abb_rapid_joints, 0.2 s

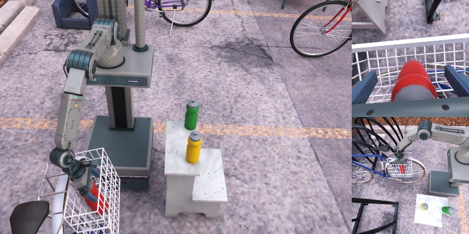R joints 2 76 -7 63 -139 -54 -129, 683 26 703, -5 43 -90, 99 11 0, 110. Torso joints 533. Camera 1394 299 1787, -73 4 -68, 0 100 6
MoveAbsJ [2.4,75.6,-7.2,63.3,-139.5,-54.4,-128.5], vmax, fine, tool0;
g_MoveTo 110.0;
Set_torso [532.7];

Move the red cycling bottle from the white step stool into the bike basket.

MoveAbsJ [2.5,73.6,-7.4,64.7,-139.6,-54.9,-128.6], vmax, fine, tool0;
